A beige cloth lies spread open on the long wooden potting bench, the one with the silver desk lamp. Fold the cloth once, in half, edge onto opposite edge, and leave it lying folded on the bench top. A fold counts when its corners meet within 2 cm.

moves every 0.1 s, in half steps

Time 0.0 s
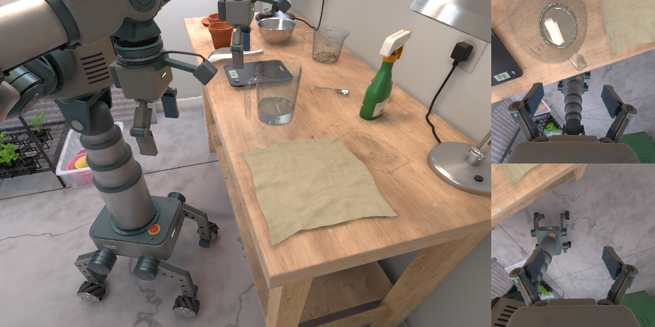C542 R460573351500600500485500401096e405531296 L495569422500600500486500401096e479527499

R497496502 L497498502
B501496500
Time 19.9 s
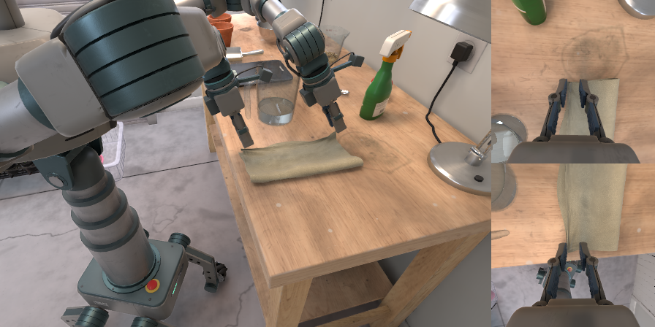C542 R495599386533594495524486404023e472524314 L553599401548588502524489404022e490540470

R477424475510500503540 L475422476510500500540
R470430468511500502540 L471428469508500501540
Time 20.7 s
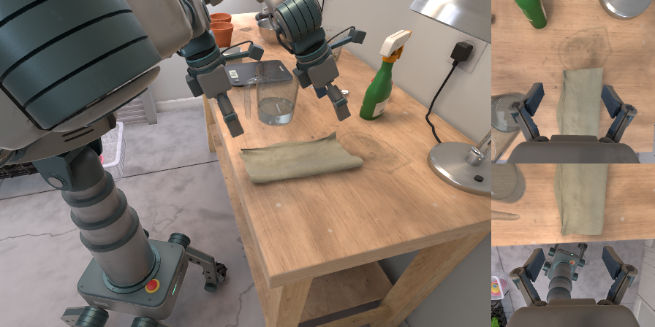C542 R489585379531595502525494403096e467517301 L547585395547588508524496403096e490530464

hold
hold
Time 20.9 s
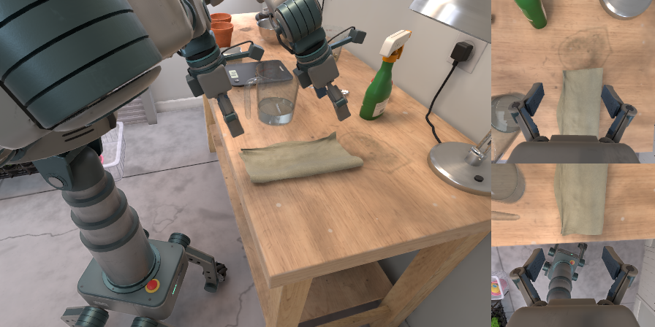C542 R489585379531595502525494403096e467517301 L547585395547588508524496403096e490531464

L504506499499500508460
L514520500499500516460
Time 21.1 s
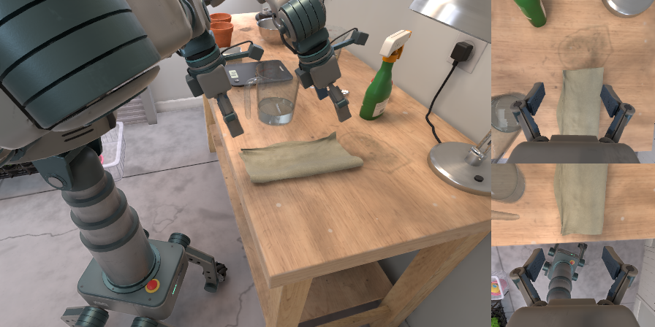C542 R489585379531595502525494403096e467517301 L548587395543590507524496403088e490531464

L523536501496500522460
L527546503495500528460
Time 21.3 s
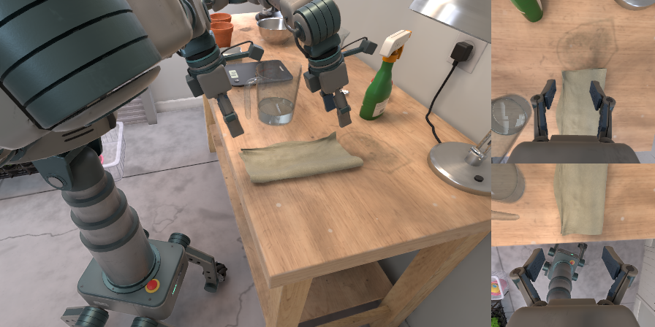C542 R489585379531595502525494403096e467517301 L551592395534594506525497403050e492534462

L523554508496502532460
L514552510495502531460
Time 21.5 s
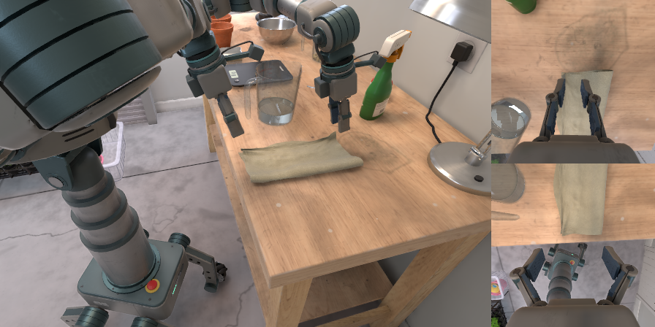C542 R489586379531595502525494403096e467517301 L553598397521598504524499403019e494538459

L504542509496500525500
L498532511498500518500
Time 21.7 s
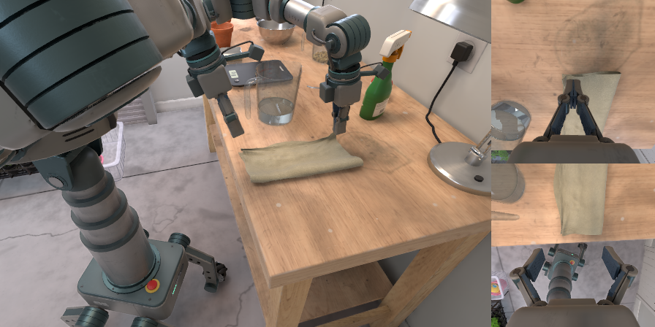C542 R489586379531595502525494403096e466517301 L554603398512599503524500403000e495542458

L495522513499500508500
L492518516
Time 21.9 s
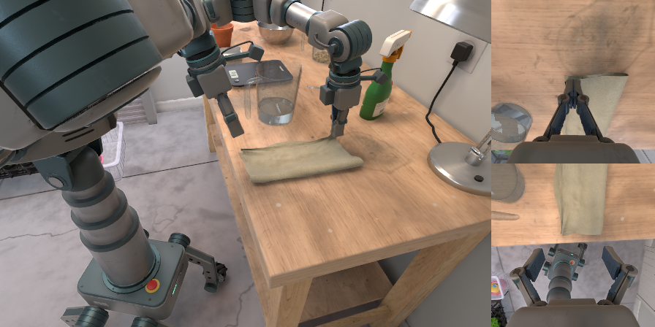C542 R489585379531595502525494403096e466517301 L553606399510599502524500403000e495544458

L491514519
L492514516
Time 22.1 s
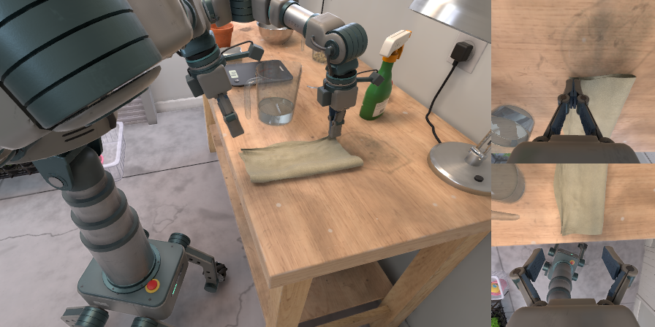C542 R489585379531595502525494403096e467516301 L553607402510599502524499403000e495545460

L495512511
L498512504
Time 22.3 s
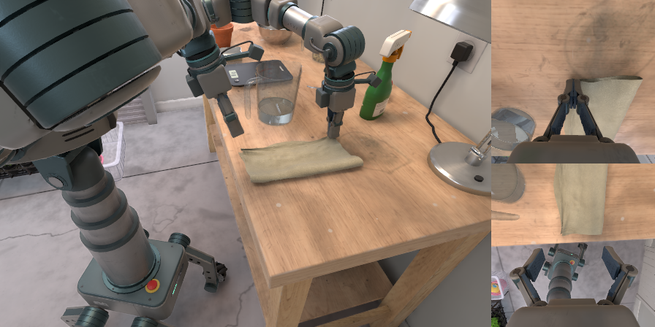C542 R489585379531595502525494403096e467517301 L553609403510599502524499403000e495546462

L497510500
L496508498
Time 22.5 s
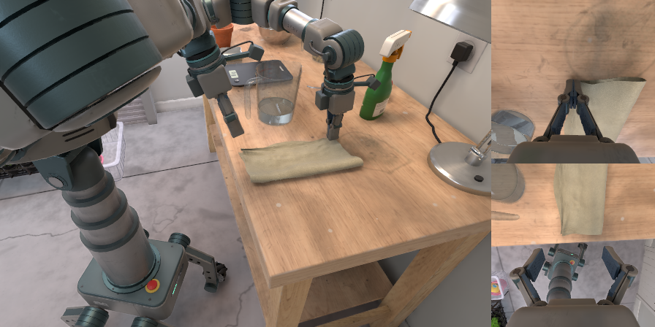C542 R489585379531595502525494403096e467517301 L553611403510599502524499403000e495546462

hold
hold
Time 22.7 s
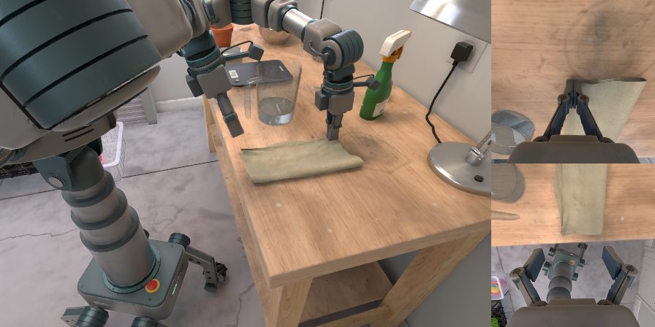C542 R489585379531595502525494403096e467516301 L552611403510599502524499403000e495547462

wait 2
L499492498
L499482498
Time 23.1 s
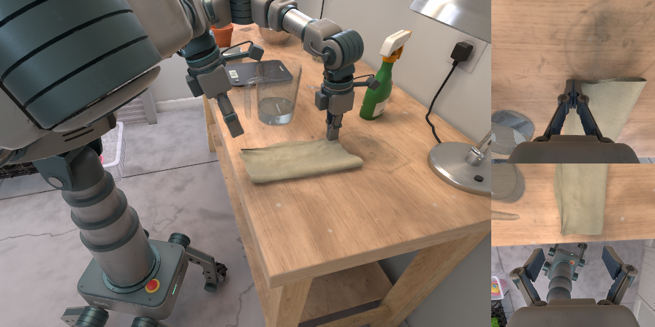C542 R489586379531595502525494403096e467517301 L552611403510599502524499403000e495547462

L496468498502500496500
L496456498503500490540
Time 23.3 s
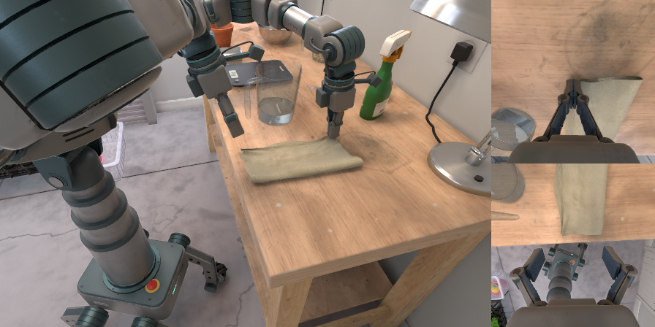C542 R489586379531595502525494403096e467517301 L552608403511599503524500403000e494545462

L490438497504500485540e489464508
L485424493505500479540
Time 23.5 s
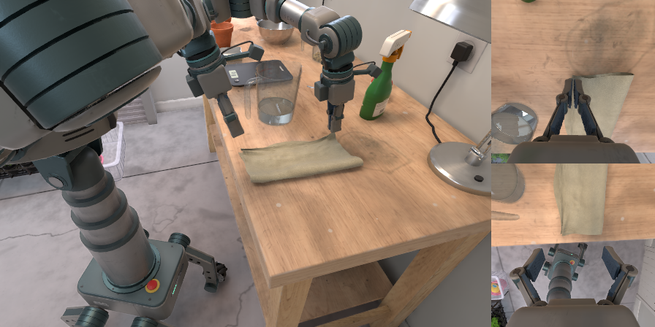C542 R489585379531595502525494403096e466516301 L552602402517598504524499403009e493541463

L477422489507500478540
L472430488506500481540
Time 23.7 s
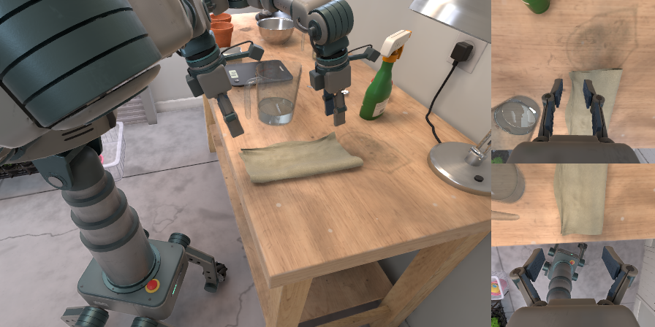C542 R489585379531595502525494403096e467516301 L550593402525597506524500403047e491536465

L476448487504500485540
L480466490503500490530
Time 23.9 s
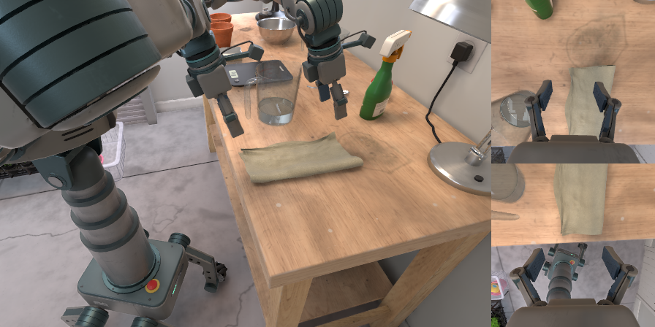C542 R489585379531595502525494403096e467516301 L547587400532595507524499403079e490533465

L488482494
hold
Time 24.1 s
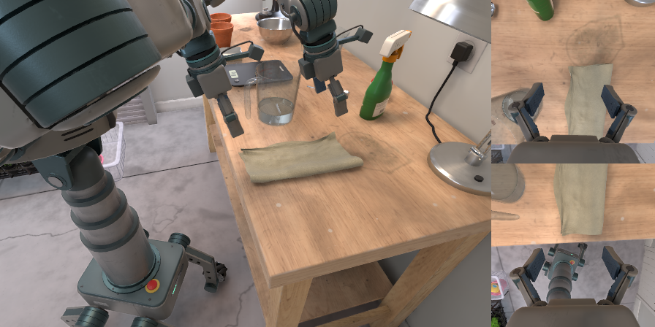C542 R489585379531595502525494403096e467516301 L546585400533594508524500403096e489532465

hold
hold
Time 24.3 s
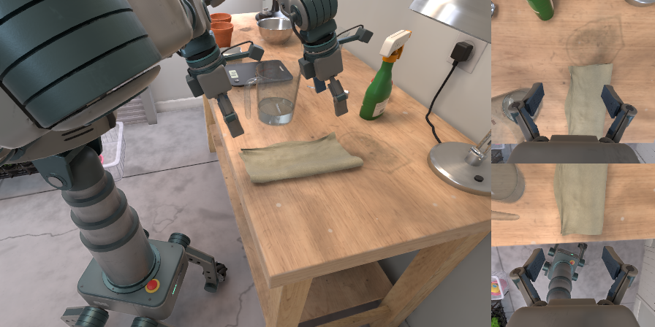C542 R489586379531595502525494403096e467516301 L546585400533594508524500403096e489532465

hold
hold
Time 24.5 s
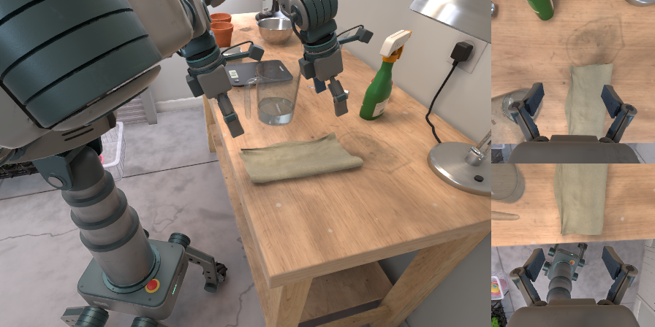C542 R489585379531595502525494403096e467516301 L546585400533594508524500403096e489532465

hold
hold
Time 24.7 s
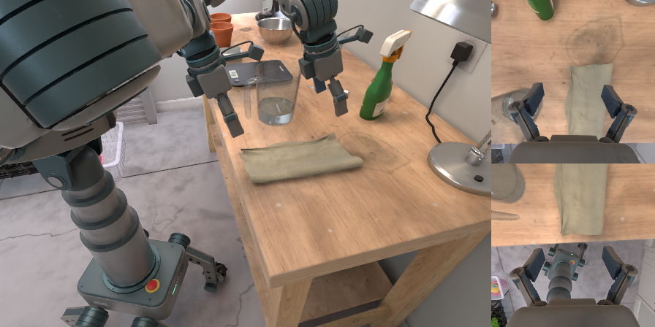C542 R489585379531595502525494403096e467516301 L546585400533594508524500403096e490532465

hold
hold
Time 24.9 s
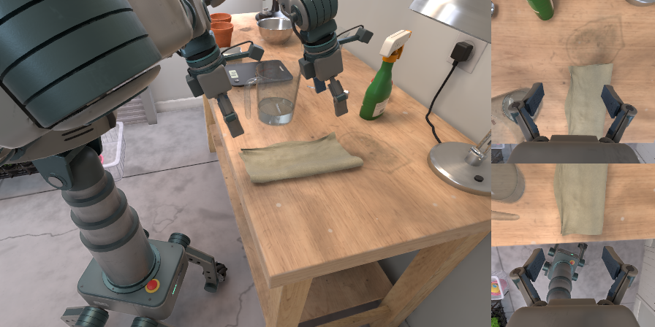C542 R489585379531595502525494403096e467516301 L546585400533594508524500403096e490532465

hold
hold
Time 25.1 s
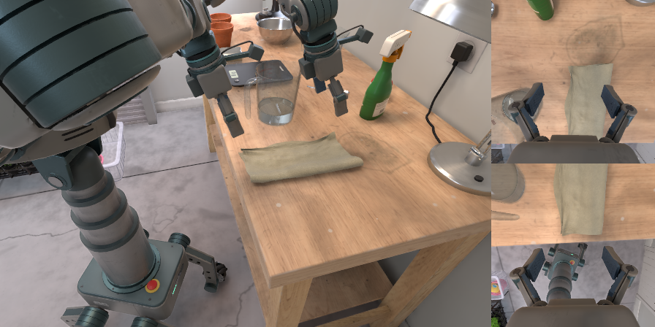C542 R489585379531595502525494403096e467516301 L546585400533594508524500403096e490532465

done
